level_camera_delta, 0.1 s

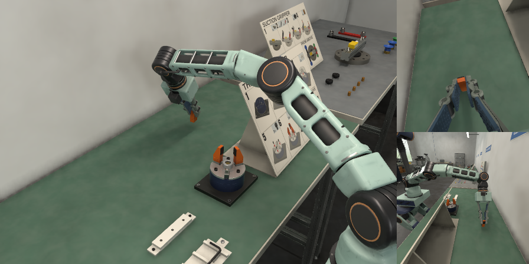R -17 647 1146, 26 84 48, 87 1 -49, 15. Base. Camera 1573, 0 54 84, 100 0 0

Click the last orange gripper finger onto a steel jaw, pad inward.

R504472481500497500485 B500500500
